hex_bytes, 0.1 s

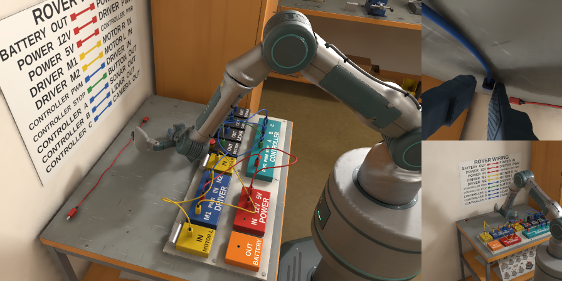R -97 705 866, -32 50 81, -93 1 -37, 20. Base. Camera 726, 4 65 76, 100 -5 0

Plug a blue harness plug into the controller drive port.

8037FF803800800800C79800800800
